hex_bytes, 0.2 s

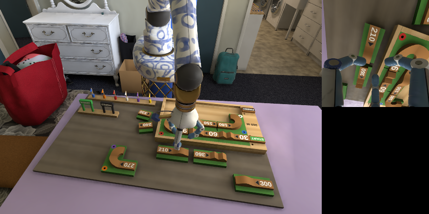R 74 521 445, 0 100 0, 37 0 93, 46, tips 0 -31 133, 27 16 132, -26 15 133. Base. Camera 594, 0 65 76, 100 0 0

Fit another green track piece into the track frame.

8CE7578CF7F27FC636AE6800800800800800800800800800800800800
